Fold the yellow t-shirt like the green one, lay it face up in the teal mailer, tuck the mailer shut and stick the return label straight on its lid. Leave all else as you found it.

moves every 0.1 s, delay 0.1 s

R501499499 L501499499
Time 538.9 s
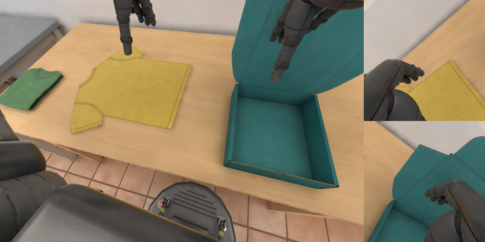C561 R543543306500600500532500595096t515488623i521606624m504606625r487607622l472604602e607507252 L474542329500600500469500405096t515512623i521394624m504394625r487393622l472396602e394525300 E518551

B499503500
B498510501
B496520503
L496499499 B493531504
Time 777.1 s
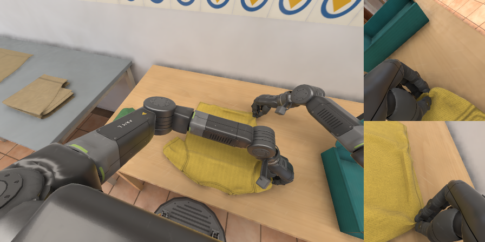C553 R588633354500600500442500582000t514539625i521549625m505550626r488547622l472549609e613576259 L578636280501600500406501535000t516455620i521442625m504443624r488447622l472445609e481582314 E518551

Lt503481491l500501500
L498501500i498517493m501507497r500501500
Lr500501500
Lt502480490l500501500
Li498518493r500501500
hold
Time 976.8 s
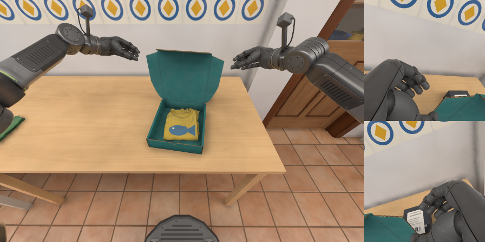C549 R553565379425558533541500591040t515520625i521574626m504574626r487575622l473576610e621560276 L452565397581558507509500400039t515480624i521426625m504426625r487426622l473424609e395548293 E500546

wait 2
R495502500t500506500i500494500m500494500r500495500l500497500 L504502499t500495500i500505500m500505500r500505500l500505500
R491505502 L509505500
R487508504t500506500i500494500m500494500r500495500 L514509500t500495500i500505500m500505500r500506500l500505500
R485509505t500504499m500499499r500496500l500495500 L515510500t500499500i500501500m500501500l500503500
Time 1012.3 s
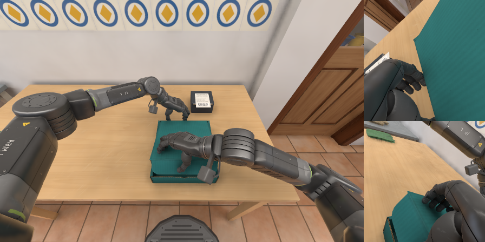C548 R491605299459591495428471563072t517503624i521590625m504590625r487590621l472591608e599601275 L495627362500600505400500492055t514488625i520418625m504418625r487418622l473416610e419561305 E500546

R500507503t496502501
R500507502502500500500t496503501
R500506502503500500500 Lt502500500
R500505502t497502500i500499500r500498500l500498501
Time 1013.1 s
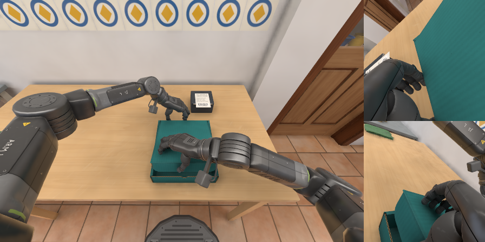C548 R491609301460592500428469562067t518505625i521586625m504589625r487584621l472586610e599603273 L495627362500600505400500492055t514488624i521418626m504418625r487418622l473416610e419562305 E500546

Rt498507500r500498500l500498500
Rt497503500i500499500m500498500 Li501501500
R499501499t497502500
R500503499501499500500t497501500i499500500
R500505498502499500500t497501500i500501500m500499500 Lt503500500
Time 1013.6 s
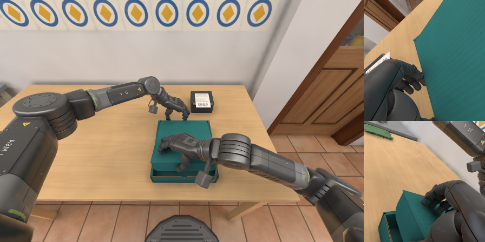C548 R491609300460592500428468561067t518505625i521586625m503588625r487582621l472584610e600603273 L495627362500600505400500492055t515488624i521418626m504418625r487418622l473416610e419562305 E500546

R500506498503500500500t497501500
R500506498503500500500t497500499 Li500501499
R500506498503500500500 Lt503499500
R500506498503500499500
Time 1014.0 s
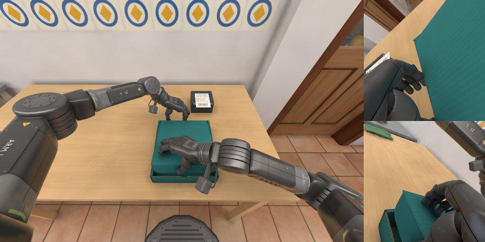C548 R491611300460591503428466560069t519504624i521587625m504588625r487582621l472584610e600604271 L495627362500600505400500492055t515488624i521419625m504418625r487418622l473416610e419562305 E500546

R500505498503500499500t496501500i500501500
R500505498503499500500
R500506498503499500500 Lt504500500
R500506498503500500500 Li500500501
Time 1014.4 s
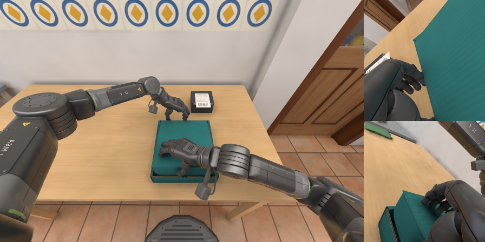C548 R491614299460591507428463558070t519503624i521587625m504588625r487582621l472584610e601606268 L495627362500600505400500492055t515488624i521419625m504418625r487418622l473416610e419562305 E500546

R500505499503500500500
R500504499
R500503499502500499500
Rt496501500 Lt503500501
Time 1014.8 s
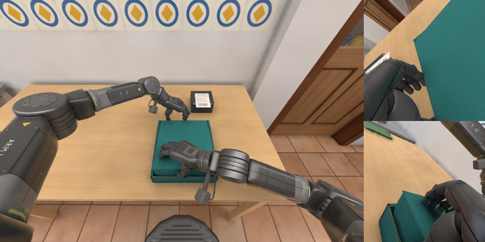C548 R491616299460591510428462558070t519503624i521587625m504588625r487582621l472584610e601607266 L495627362500600505400500492055t515488624i521418626m504418625r487418622l473416610e419562305 E500546

hold
R500499500500499500500
hold
hold
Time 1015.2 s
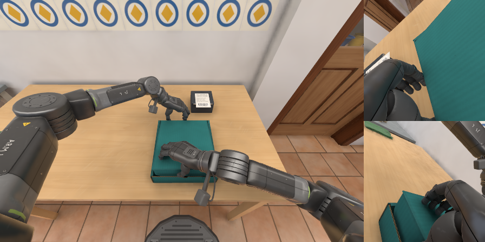C548 R491616299460591510427462557071t519502624i521587625m504588625r487582621l472584610e601607266 L495627362500600505400500492056t515489625i521418626m504418625r487418622l473416610e419562305 E500546

hold
R501499498 Li500501499
R501498496 Lt503499499
R501497495
R501497494
R501497493t497503500i500502500m500502500r500508500l501505499
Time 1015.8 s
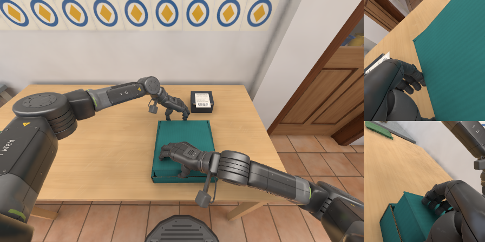C548 R491616298460591511427462557071t517502624i521587625m504587625r487582621l472584610e601607265 L495627362500600505400500492055t516488624i521419625m504418625r487418622l473416610e419562305 E500546

R501497493t497503500
R501498495
Rt500501500l500501500 Lt500500501i500499500
Rt501500500 Li500499501
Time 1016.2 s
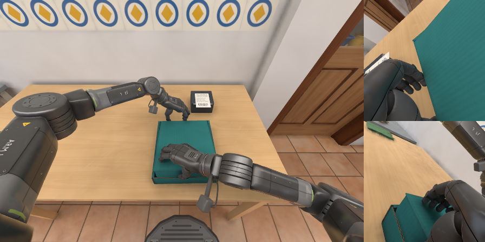C548 R492615296460591511427462557070t514505624i521589625m504589625r487590621l473589609e602608264 L495627362500600505400500492054t517488624i521419625m504418625r487418622l473416610e419562305 E500546

Lt499500500
R501499497
R501499495 Lt499500500
R502499494 Lt499500500
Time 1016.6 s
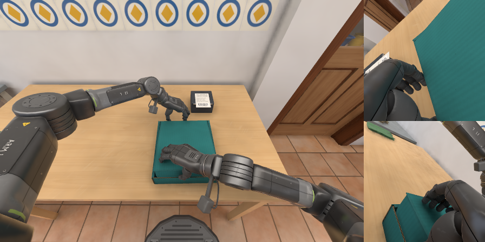C548 R492615295460591511427462557070t515505624i521589625m504589625r487590621l473589609e602607264 L495627362500600505400500492055t516488624i521418626m504418625r487418622l473416610e419561305 E500546

R502500494
R502500494
R501500494
R501501496501500500500
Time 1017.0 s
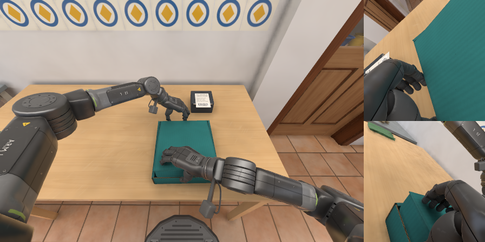C548 R493615293460591511427462557070t515505624i521589625m504589625r487590621l473589609e603608262 L495627362500600505400500492055t515488624i521418626m504418625r487418622l473416610e419561305 E500546

R501503497502500500500
R502505497503500500500
R501506498
R501506498502500499500m501498500
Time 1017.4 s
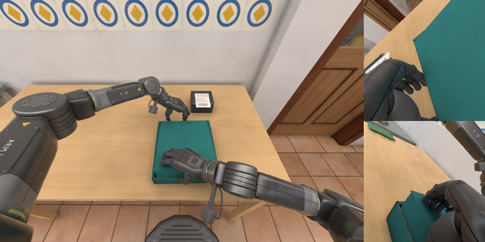C548 R494617292460591514427460556071t515505624i521590625m504591625r487590621l473589609e604608260 L495627362500600505400500492055t515488624i521418626m504418625r487418622l473416610e419561305 E500546

R501506498502500499500
R501506498503500500500i499499500m501497500
R501506498502500500500
R501506499502500500500i500498500
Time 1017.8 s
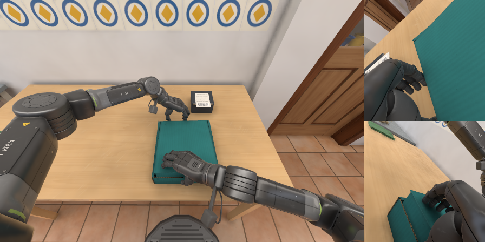C548 R494620292460590517427458554071t515505624i521590625m505591625r487590621l473589609e605609257 L495627362500600505400500492055t515488624i521418626m504418625r487418622l473416610e419562305 E500546

R501505499502500500500m500496501
R501505499503500499500i500499501m499496501
R501505498503500499500
R501506499
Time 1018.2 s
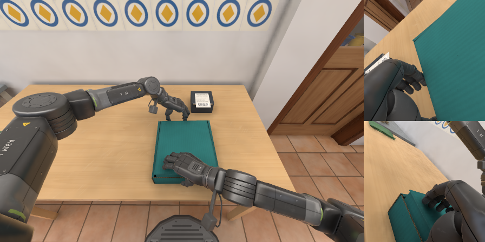C548 R494622292461590520427456552070t515505624i521589626m504589626r487590621l473589609e606610255 L495627362500600505400500492055t515488624i521418626m504418625r487418622l473416610e419562305 E500546

R502506499502500500500
R501505499502500500500i500500499
R501505499502500500500m499497499
R500503499
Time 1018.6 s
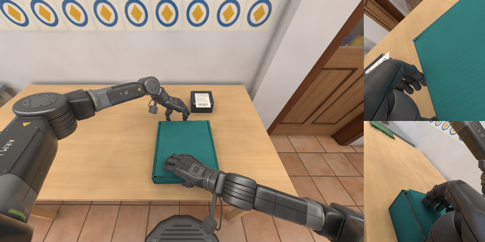C548 R495624292460589523427454551070t515505624i521589625m504589626r487590621l473589609e607610252 L495627362500600505400500492055t515488624i521418626m504418625r487418622l473416610e419562305 E500546

hold
R500501499500500499500
Rm500497500
hold
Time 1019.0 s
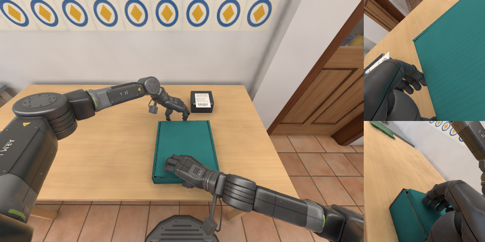C548 R495625292461589523427454551070t515505624i521589625m504590625r487590621l473589609e607610252 L495627362500600505400500492055t515488624i521418626m504418625r487418622l473416610e419562305 E500546

Rm501497500
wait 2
R500501499
R500503499
R500504499
R499504499
R499503499
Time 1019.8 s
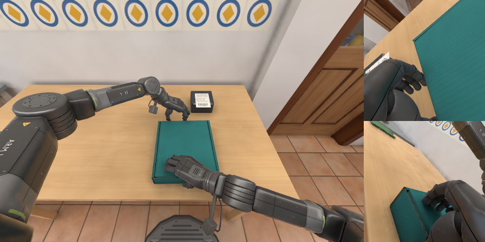C548 R495626292461589523427454551070t515505624i521589625m504590625r487590621l473589609e607611251 L495627362500600505400500492055t515488624i521418626m504418625r487418622l473416610e419562305 E500546

R500502499
R500501499
hold
hold
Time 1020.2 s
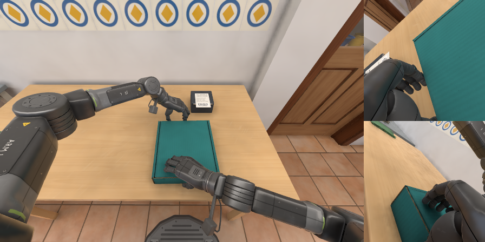C548 R495627292461589523427454551070t515505624i521589625m504590625r487590621l473589609e607611251 L495627362500600505400500492055t515488624i521418626m504418625r487418622l473416610e419562305 E500546

hold
R497496499t500506500i500494500m500494500r500495500l499494500 L500495500
R494491499t500511500i500489500m500490500r500489500l499489500 L500492501
R491487499t500513500i500487500m500488500r500488500l500488500 L500489501
R492485499t500511500i500488500m500488500r500488500l500488500 L500488501
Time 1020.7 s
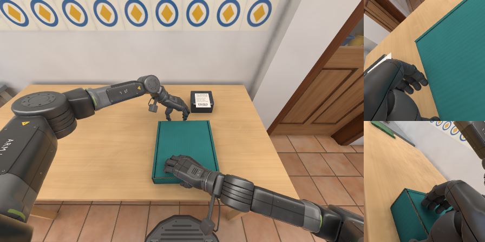C548 R493624292461589523427455551050t515514624i521579625m504580625r487580621l472578609e604612253 L495625362500600505400500492055t515488624i521418626m504418625r487418622l473416610e419560305 E500546

R493485499t500510500i500489500m500488500r500488500l500494500 L499487501
R493484499t500509500i500496500m500495500r500495500l500495500 L499487500
R494484499t500502500i500496500m500495500r500495500 L500487500
R495485499t500503500 L500487500
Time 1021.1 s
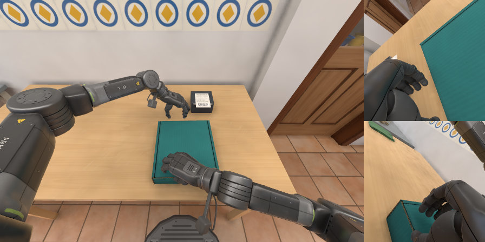C548 R490618292461589523427455551030t515525624i521569625m504570625r487570621l472570609e600613257 L495620363500600505400500492055t515488624i521418626m504418625r487418622l473416610e419558306 E500546

R497487499t500501500i500499500m500499500 L500487499
R498487500501502501500t500508498i500496499m500498499 L499486499
R501488505502504501500t500501500i500499500m500499500 L497486498
R504488511502506501500t500505499i500498500m500498500 L494485496
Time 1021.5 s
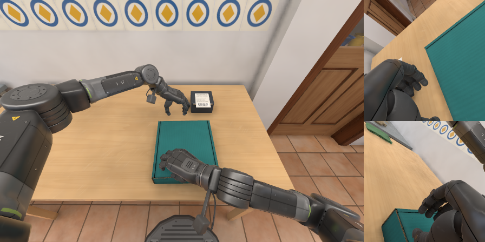C548 R490613293461588525428453552023t515529623i521566625m504567625r487568621l472570609e598613259 L494614363500600505400500492055t515488624i521418626m504418625r487418622l473416610e418555305 E500546

R508488518503508501500t500497501i500502501m500501501 L489485494
R511488525503508501500 L485485493
R513489531503508501500e507491508 L483485491
R515490536503508501500 L482486489
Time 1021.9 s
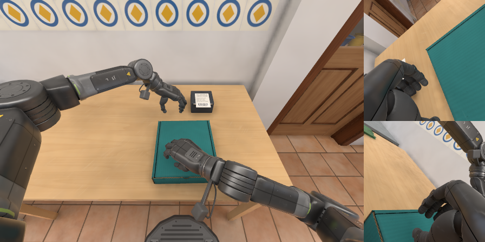C548 R494608304463587533435450558026t515527624i521567626m504568626r487568621l472570609e599612262 L489609360500600506400500492055t515488624i521418626m504418625r487418622l473416610e412552303 E500546

R516492538503509501500 L480488488
R517494538503509501500 L480489488
R517495536504509502500 L482490489
R516497533504510502500 L484493489
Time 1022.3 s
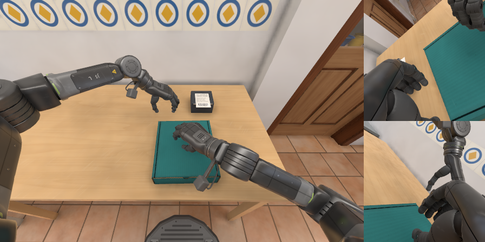C548 R501606320466585541444447563027t515526624i521568626m504568626r487568621l472570609e601609263 L481604356500600506400500491055t515488624i521418626m504418625r487418622l473416610e403549299 E500546

R515499530504511502500 L485495489
R516499529505513502500 L486495488
R516499528505513502500 L486496488
R517500528505514502500e493507497 L486496488
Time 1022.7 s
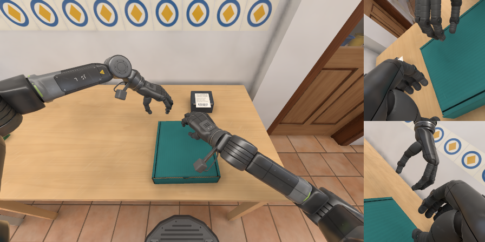C548 R508606333471581551457441569027t515526624i521568626m504568626r487568621l472570609e599611261 L475603351500600506400500492055t515488624i521418626m504418625r487418622l473416610e397548295 E500546

R517499527505513502500e492507498 L487496488
R517500527504513502500 L488497488
R516500526504513502500 L488497488
R515499524505513501500 L489497488
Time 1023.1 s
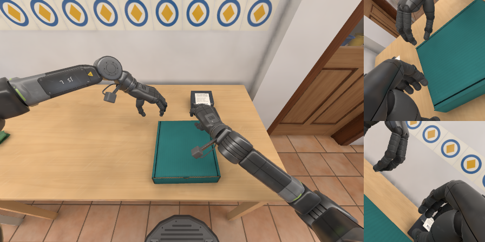C548 R516606345479577561472436572027t515526624i521568626m504568626r487568621l472570609e595615261 L469602347500600506400500492055t515488624i521418626m504418625r487418622l473416610e391548290 E500546

R513499523505512501500 L491498489
R512500523504512502500 L493498489
R511500522504510502500 L495499490
R510501521503509501500 L496499491
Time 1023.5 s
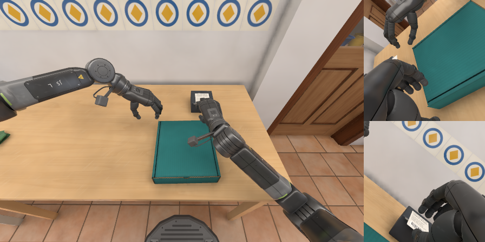C548 R521606356488573568486431571027t515526624i521568626m504568626r487568621l472570609e588618261 L466601343500600506400500492055t515488624i521418626m504418625r487418622l473416610e388547287 E500546

R509502520503507501500 L496499492
R508504519502505501500e493500505 L497499492
R507507518502504500500e495499505 L497499492
R507508517502504500500 L498500493
